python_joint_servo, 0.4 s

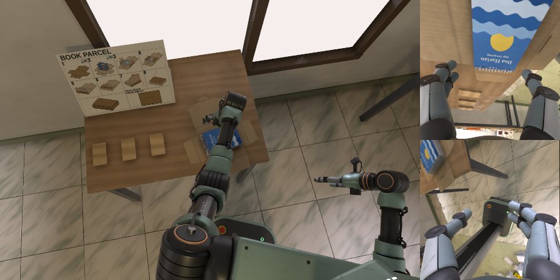R joints -6 18 110 47 -95 91, 397 -198 144, 6 48 -87, 19 -86 -47, 65, tips 0 -41 146, 12 40 147, -12 40 147. L joints 28 -4 60 -17 -101 39, 513 264 81, -21 25 -95, -78 -62 1, 116, tips 0 67 146, 12 -66 147, -12 -66 147. Torso joints 801. Base. Camera 129 212 1151, 31 5 -95, 21 -98 2
right.servo_j([-0.097, 0.307, 1.918, 0.812, -1.666, 1.587])
right.gripper.move(0.065)
right.move_thumb(0.000, -0.041, 0.146)
right.move_index(0.012, 0.040, 0.147)
right.move_middle(-0.012, 0.040, 0.147)
left.servo_j([0.492, -0.061, 1.047, -0.300, -1.761, 0.679])
left.gripper.move(0.116)
left.move_thumb(0.000, 0.067, 0.146)
left.move_index(0.012, -0.066, 0.147)
left.move_middle(-0.012, -0.066, 0.147)
torso.move(0.801)
base.move(0.000, 0.000, 0.000)

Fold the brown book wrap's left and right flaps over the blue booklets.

right.servo_j([-0.097, 0.304, 1.920, 0.809, -1.669, 1.587])
right.move_index(0.012, 0.041, 0.147)
right.move_middle(-0.012, 0.041, 0.147)
left.servo_j([0.491, -0.060, 1.049, -0.298, -1.761, 0.678])
left.gripper.move(0.115)
left.move_index(0.012, -0.065, 0.147)
base.move(0.045, -0.010, 0.200)
